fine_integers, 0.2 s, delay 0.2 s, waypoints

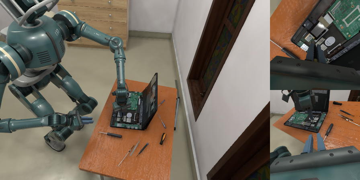R 393 -85 135, 52 71 -48, 80 -60 -1, 14. L 506 91 68, 1 1 -100, 61 80 1, 9. Base. Camera 894 -559 1069, -30 64 -71, 88 47 5
39310,-8519,13454,-21134,-10557,-12532,1353,50574,9109,6759,10010,29689,159,886,0,0,0

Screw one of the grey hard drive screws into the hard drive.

39334,-8525,13487,-21135,-10557,-12531,1353,50563,9253,6759,-5229,30853,63,0,-4,13,1
